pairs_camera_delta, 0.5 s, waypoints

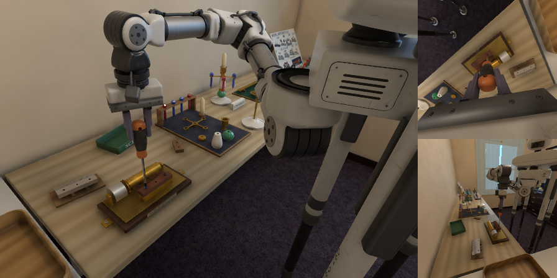R -165 -15 586, -5 83 55, -89 21 -41, 31. Base. Camera 1348, 5 -84 -54

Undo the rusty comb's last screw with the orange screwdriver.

position x=+0 y=+0 z=+0 rotation rx=-3.3 ry=+57.7 rz=+36.4 grip=-30 | base forward=+0 left=+0 turn_left=+0.0
